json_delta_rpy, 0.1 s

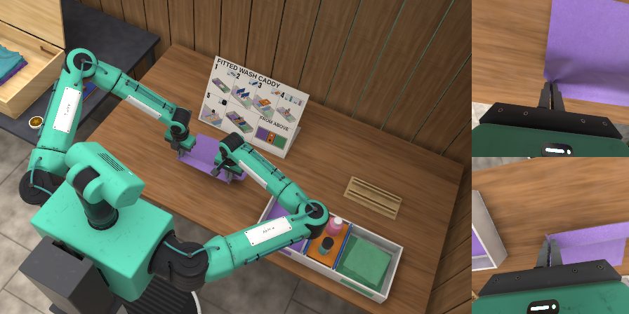R 529 -150 110, -1 -1 -100, -1 100 -1, 4. L 530 65 110, -1 1 -100, 0 -100 -1, 4. Base. Camera -264 -488 1562, 51 21 -84, 46 -89 6

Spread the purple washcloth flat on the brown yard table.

{"right": {"position": {"x": -16.8, "y": -0.2, "z": -14.7}, "grip": 0.00}, "left": {"position": {"x": -16.1, "y": 0.0, "z": -15.0}, "grip": 0.00}}
